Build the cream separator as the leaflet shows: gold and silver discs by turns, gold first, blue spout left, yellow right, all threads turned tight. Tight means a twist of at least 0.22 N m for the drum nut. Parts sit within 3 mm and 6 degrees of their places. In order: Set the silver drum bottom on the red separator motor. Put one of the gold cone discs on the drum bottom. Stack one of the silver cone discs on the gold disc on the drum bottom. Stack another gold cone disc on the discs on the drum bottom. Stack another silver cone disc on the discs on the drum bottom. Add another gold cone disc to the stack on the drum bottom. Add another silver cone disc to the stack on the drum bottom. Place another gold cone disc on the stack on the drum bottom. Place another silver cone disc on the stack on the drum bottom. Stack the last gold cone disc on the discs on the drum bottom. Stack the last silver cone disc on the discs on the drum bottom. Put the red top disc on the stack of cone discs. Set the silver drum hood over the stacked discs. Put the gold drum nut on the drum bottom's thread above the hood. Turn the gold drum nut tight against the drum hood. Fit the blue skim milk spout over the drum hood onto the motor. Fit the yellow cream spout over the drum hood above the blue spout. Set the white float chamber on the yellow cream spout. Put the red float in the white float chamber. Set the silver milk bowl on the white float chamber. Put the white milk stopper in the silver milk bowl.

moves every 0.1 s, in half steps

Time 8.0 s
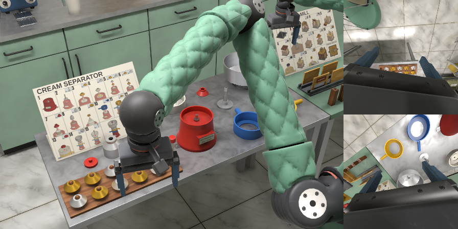C537 R603674589500600500402500481110e724637554 L481664396500600500402500481110e549602500

R503498497 L503498497
B500503505
B501510519
R497496497 B503518536
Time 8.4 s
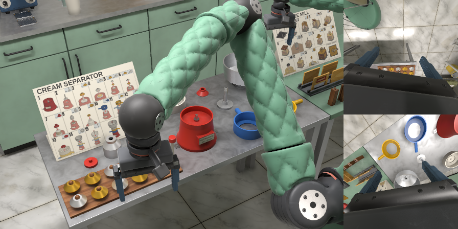C537 R595674587500600500403499477110e718637556 L481663390500600500403500477110e545602497

B503525551
B503531560
B504533563
B504530559
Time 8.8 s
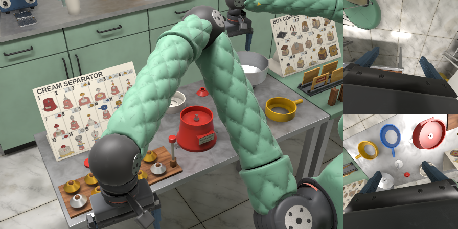C537 R551674574501600500408500461110e681637564 L471664360501600500408501461110e520602478

B503525551
B502517535
B501509517
hold
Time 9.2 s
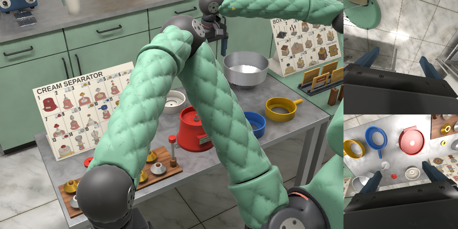C537 R532673565500600500412500453110e658637567 L471664346500600500412500453110e507602465

hold
hold
hold
hold
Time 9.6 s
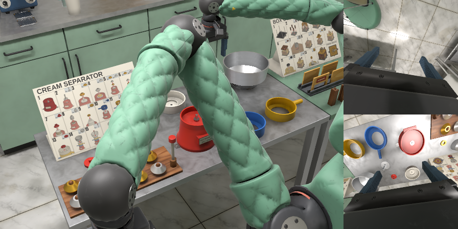C537 R532674565500600500412500453110e657637567 L471664346500600500412500453110e505602464

hold
L506494500
hold
hold
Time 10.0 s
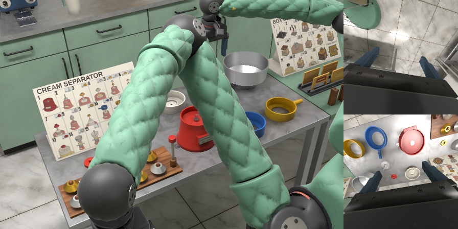C537 R532674565500600500412500453110e657637567 L471663346500600500412500453110e506602464

hold
R505498506 L504496496499492499500
R512504516 L510490494497484494500
R522518534 L517484492494476490500
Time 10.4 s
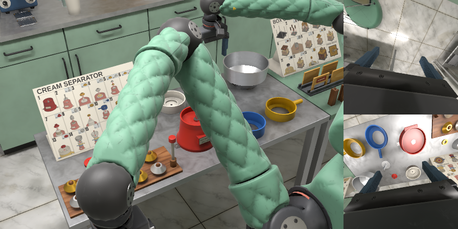C537 R533675568500600500412500453110e658638567 L472663345503600499415502447110e503604465

R531536547500500500460 L522480491491470487500
R540552563500500500460 L522480491490466485500
R540560569500500500460e530542522 L523478493489468488500e456552523
R543566572500500500460e533544522 L525478491488468487500e458552522
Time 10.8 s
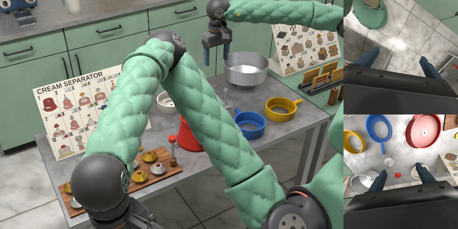C537 R541686581500600500412500453067e665645571 L476659344514599493431504428110e493613468

R543566569501500501472e530546522 L527476492488468487500e456556520
R543570569e527552521 L526476493488468487500e454560520
R540572569e523550520 L526474496485468486500e455562519
R537578566e520552520 L527472497485466486500e455564519
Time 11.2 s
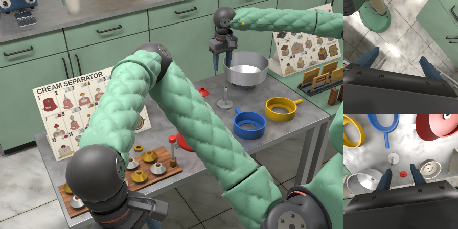C537 R549702596500600500412500453050e673654575 L481654343526596487450502413110e484622469

R537582563e517552517 L530470500485466486500e457564517
R534586553e515552516 L530470503485468486500e460564515
R529584544e510550515 L531468505482470486500
R521584532 L534466508482470486500
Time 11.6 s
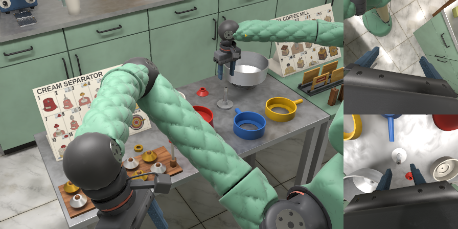C537 R555721607500600500412500453050e678663578 L487648344538591484472494404110e475633470

R513570518 L533464513482470486500
R508552509 L533464516482468486500
R505532503 L534462520482468486500
R503512500 L535460525484470485500e473560508
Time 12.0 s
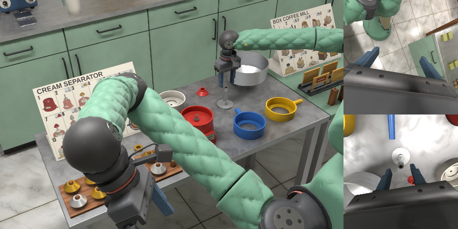C537 R556731609500600500412500453050e680670579 L493640348551584482494483402110e466645469

L535458530484470485500e477558510
L538458536482470486500
L536456543482470486500
L534458553484468488500
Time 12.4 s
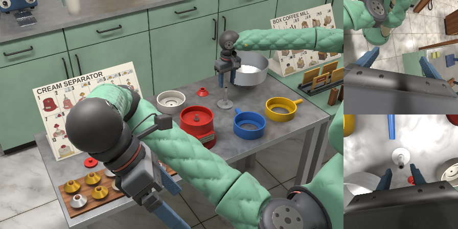C537 R556731609500600500412500453050e680670580 L500632357562577484512471405110e461654468

L536456562484468488500e481564512
L534458571484468488500e486566518
L532462581485468489500e488564513
L530466594485464489500e490570519
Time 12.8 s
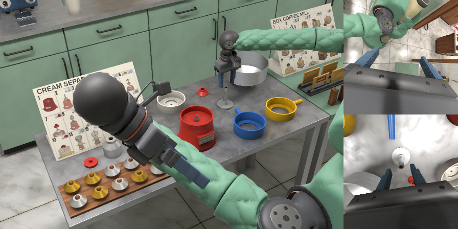C537 R556731609500600500412500453050e680670580 L506624373571570491531458415110e457665469

L524472602486464491500e493570519
L515480607489466494500e496572522
L509488607490468495500e499572523
L505496590493476498500
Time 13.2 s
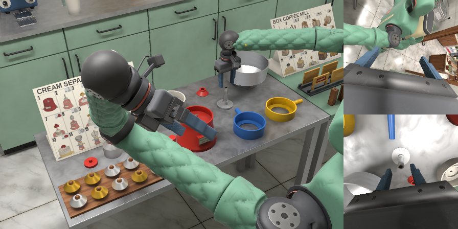C537 R556731609500600500412500453050e680670580 L509620395575566502548449429110e455677471

L502502568496482498500e494560505
L500502557497484500500e458580459
L497504554497484500500e427600409
L491508556496484501500e417604373
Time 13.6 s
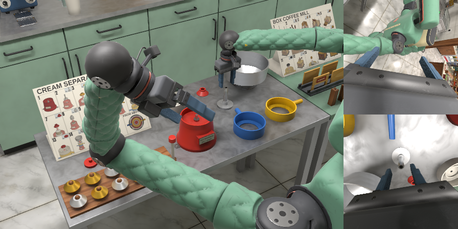C537 R556731609500600500412500453050e680670579 L508622409574567508556446437110e447690462

L488514564496482501500e425596368
L488514567496482501500e445578378
L484522581494478503500e451576370
L476532594493476504500e461566369
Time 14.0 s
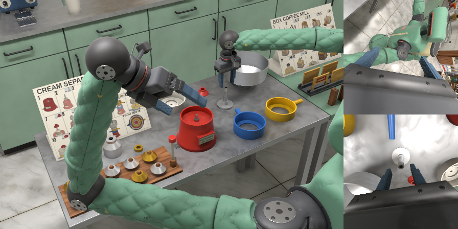C537 R556731609500600500412500453050e680670579 L504627425571569515565444448110e433705434

L468542596491474505500e471560381
L463544594490474504500e482548398
L464550591488472505500e487536404
L462552590487472506500e488518390
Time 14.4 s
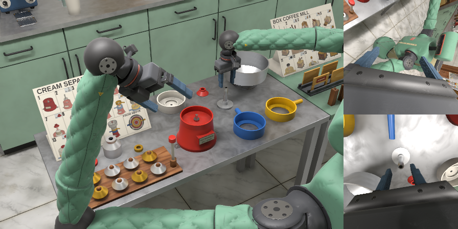C537 R556731609500600500412500453050e680670580 L496637445565573521575443467110e428714410

L461556586487472506500e490498372
L460560581487472506500e495482368
L460562578484472506500e499470385
L460566581481472506500e502462409
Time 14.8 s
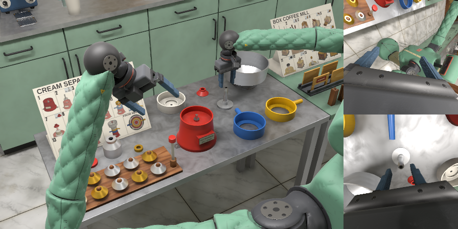C537 R556731609500600500412500453050e680670579 L486651462558578524581443489110e427709383

L463566579481470506500e502478460
L464566577480470507500e499502501
L469566576480468507500
L475562571478470509461
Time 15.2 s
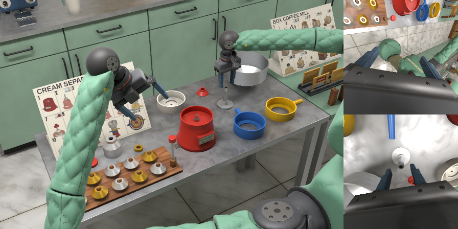C537 R556731609500600500412500453050e680671579 L478666479549584523583447516110e427707380

L479558564480470510500e498498534
L481554560480470510500e499486525
L484550554480470510500
L486548553480470510500e498492537
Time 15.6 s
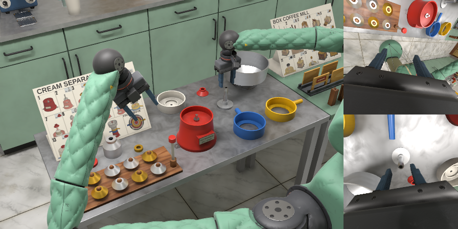C537 R556731609500600500412500453050e680669580 L474678491539590518580457542071e426705385

L484546552481468512500e498486534
L485540546482468513500e499484535
L486536542482470513500e498482534
Re486502502 L488532538484470515500e500476533
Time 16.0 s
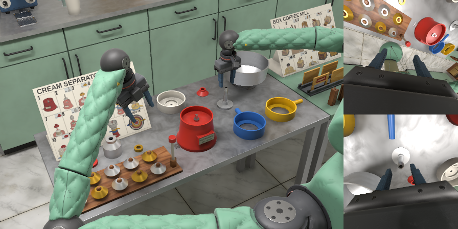C537 R556731609500600500412500453050e680669580 L470687501528595512571472564071e426701391

L487532533485468516500e501472528
L485528532486470515500e501474528
L484522530486468515500e502470533
L483520526488468516500e503468527
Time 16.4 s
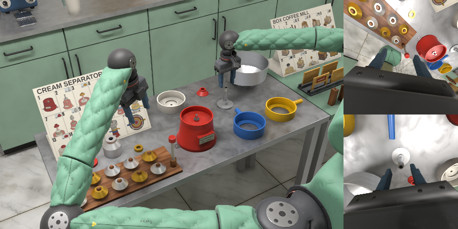C537 R556731609500600500412500453050e680669579 L466694508515599506556487581071e426695395

L480516523489468518500e503464521
L479514519489470518500e505456520
L482510513492474515500e506456519
L487504509495480512500e504472513
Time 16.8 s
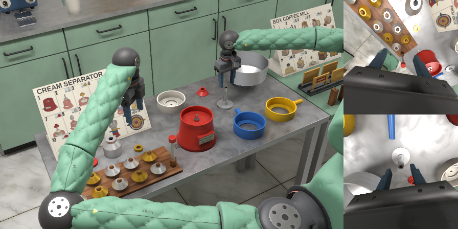C537 R556731609500600500412500453050e680669579 L462697512503600501539498592071e427686397

L493500504498488507500
hold
hold
hold
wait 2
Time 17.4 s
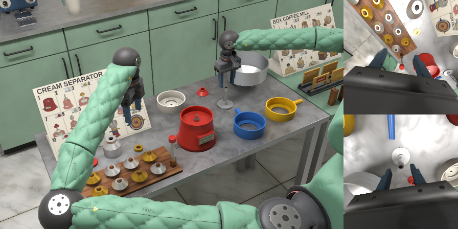C537 R556731609500600500412500453050e680669579 L461698512501600500536500593071e428684398

L504496499
R504494499 L506494497
hold
L504494499
R503498497
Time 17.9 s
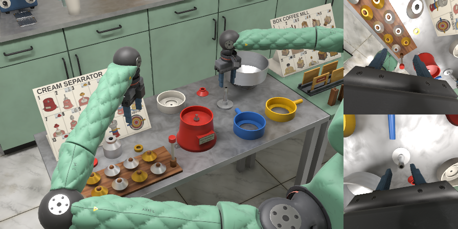C537 R557731609500600500412500453050e680669579 L461697512501600500536500593071e428684398

hold
L503496500499500501500
R501504499 L506496500
R501514499 L510502505
R501532499 L515522508
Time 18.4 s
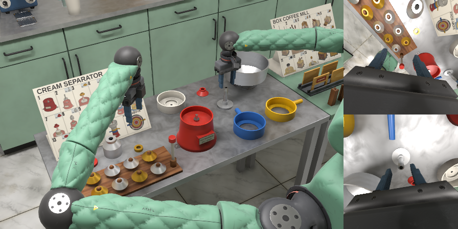C537 R556732609500600500412500453050e680670580 L462697513500600499536500593071e428684399

R501544499 L519546512
R501548499 L522568515
R501542499 L522582515
R501526499 L518588511501500501500e498530510
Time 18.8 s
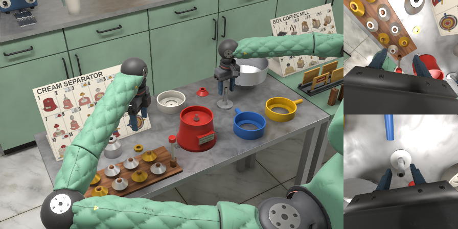C537 R556742609500600500412500453050e680675581 L466711516500600499536501593071e427689401

R503516497e486510502 L514590506e495530507
L511578503e497532503
R501498499500500500460 L507566502e498528507
R503498500500500500460 L503542500
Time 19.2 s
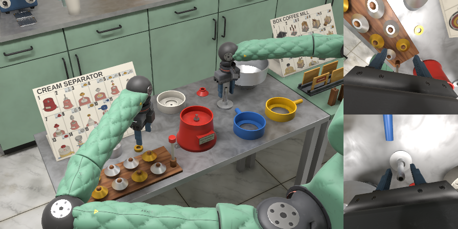C537 R556744609500600500412500453050e680675581 L467729517500600500536500593071e427694400

R503498500500500500460 L503526500
R504500499500500500460
R501498499500500500475
L501496499
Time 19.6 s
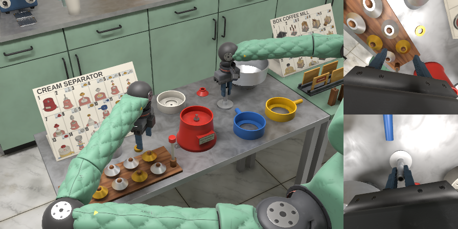C537 R556745609500600500412500453017e679675581 L467732517500600500536500593071e427695399

hold
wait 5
R503486497
R503472497
R500446494
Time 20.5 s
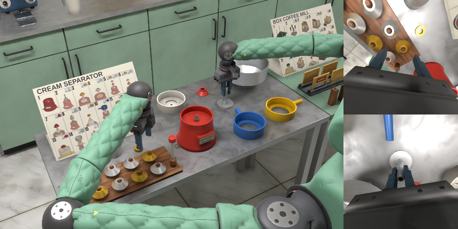C537 R556743609500600500412500453017e680674581 L467733517500600500536500593071e427695399

R495426488
R487408474
R477404459
R466412444e459460491
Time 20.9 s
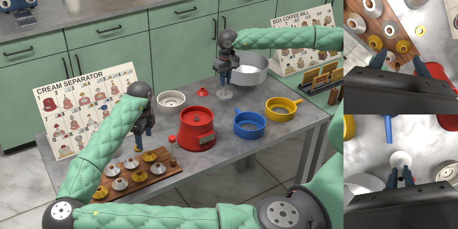C537 R553726604500600500412500453017e678667579 L467732517500600500536500593071e427695399

R457424431e451462490
R452434419e445464490
R450446416
R448456412
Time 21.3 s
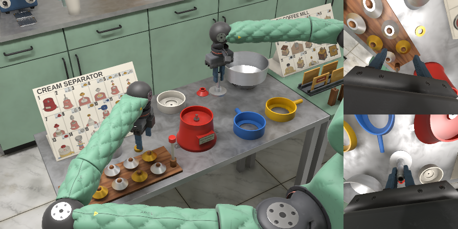C537 R543712588500600501412501453017e669658576 L467733517500600500536500593071e427696399

R446464409
R446470409e434480489
R444474408e430480488
R443480403e426484486
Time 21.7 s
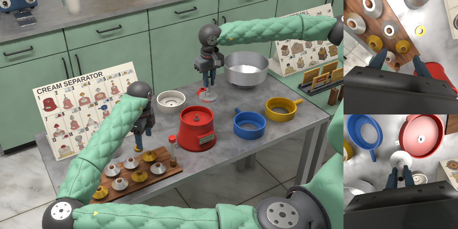C537 R531706569500600500412501453017e657652574 L467733517500600500536500593071e427696399

R446490409e427492487
R454508421e433502490
R465520440e444510494
R481526466
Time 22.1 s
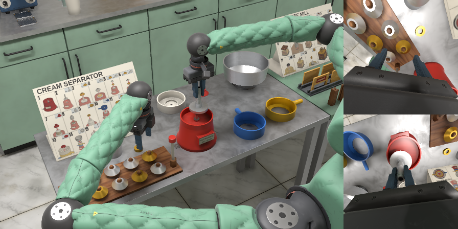C537 R520708552501600500411501453017e646650571 L467733517500600500536500593071e427696400

R494522484
hold
R503500497
hold
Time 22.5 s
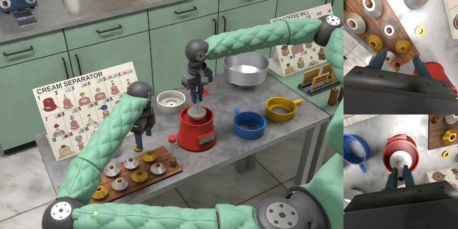C537 R519711550500600500412500453017e644651571 L467733517500600500536500593071e427696400

hold
R503500500
R501502501
R501504501
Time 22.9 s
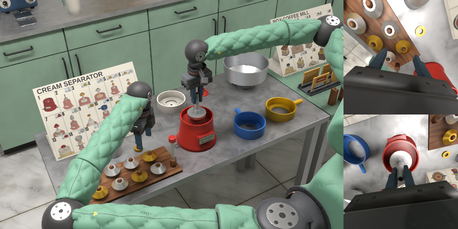C537 R519712550500600500412500453017e644652572 L467733517500600500536500593071e427696399

R503502500
hold
hold
hold
R503498500501504501500
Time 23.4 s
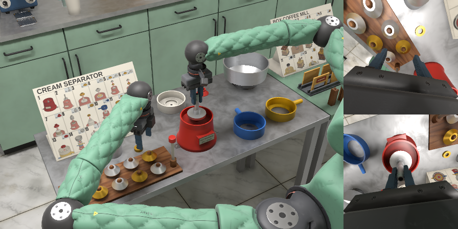C537 R519713551500600500412500453017e644652572 L467733517500600500536500593071e427696399

R503500500501512501500
R503500500500520500500
R501500499500528500500
R501500499500534500500
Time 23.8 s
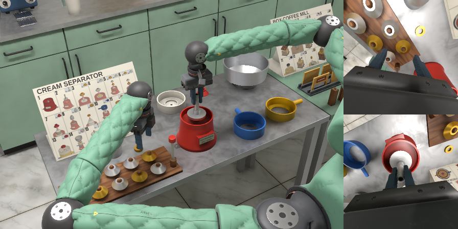C537 R519713551500600500406500466017e644651571 L467732517500600500536500593071e427696400

R503502500500536500500
R503502500500538500500
R503502500501538501500
R503502500501536501500
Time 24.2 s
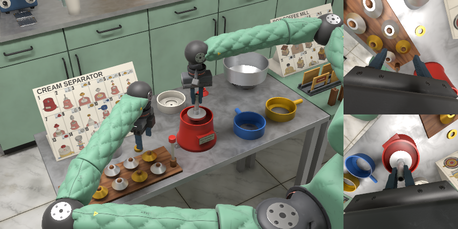C537 R519713551500600500400500492017e644649571 L467733517500600500536500593071e427696400

R503502500500536500500
R503502500500538500500
R503502500501538501500
R504502499501536501500
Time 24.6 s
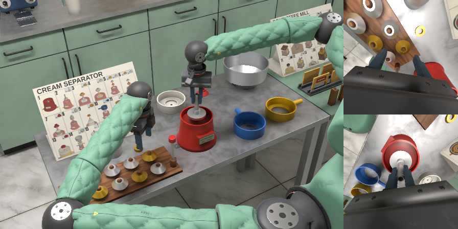C537 R519713551500600500402500519017e644647570 L467733517500600500536500593071e427696400

R503502500501536499500
R503502500501536499500
R501502499500536500500
R504502499501538501500
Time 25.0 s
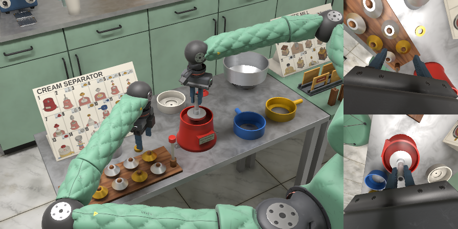C537 R519713551501600500410501544017e644645569 L467733517500600500536500593071e427696400

R504500499501536501500
R504500499501536499500
R503500500501536499500
R501500499501538499500
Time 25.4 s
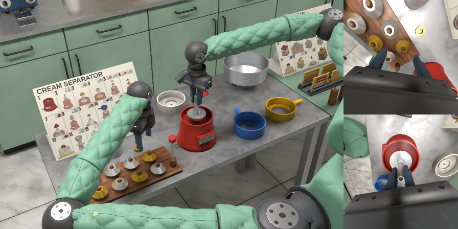C537 R519713551500600500425500566017e644643568 L467733517500600500536500593071e427696400

R504500499500538500500
R504498499500536500500
R504498499500536500500
R501498499501536499500
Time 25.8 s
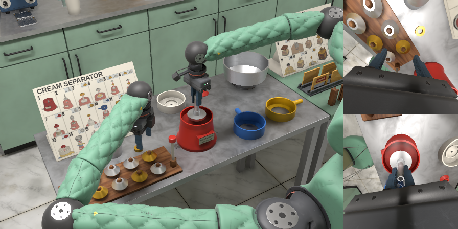C537 R519714551500600499446500584017e644641567 L467733517500600500536500593071e427696400

R503500497501536499500
R504496499500494500500
hold
hold
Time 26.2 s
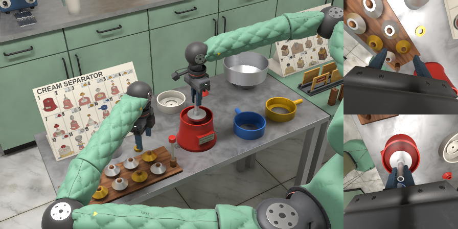C537 R519714551500600500449500586017e644641567 L467733517500600500536500593071e427696400

hold
hold
hold
R503500500
R503506500
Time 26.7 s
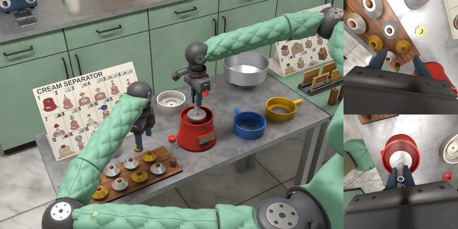C537 R519715551500600500449500586017e644641567 L467732517500600500536500593071e427696400

R503508500
R504508499
R503508497
R504508499
